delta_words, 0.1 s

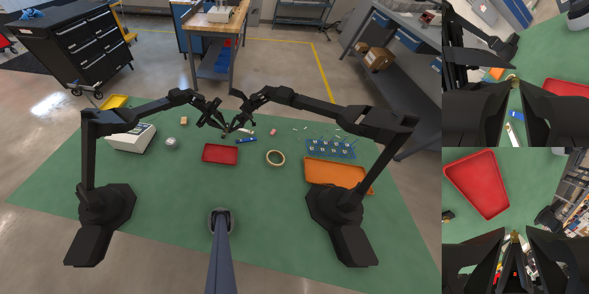R 40 472 421, -67 68 -28, -23 -56 -80, 29. L 14 472 435, 74 40 -54, -62 72 -32, 11. Head 0 55. Camera 1508, 0 82 57, 100 0 0

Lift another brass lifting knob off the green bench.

R right 17 up 2 away 9 tipaway 2 tipleft 2 open 4 L left 12 up 8 away 5 tipnear 1 ccw 2 tipleft 3 close 10
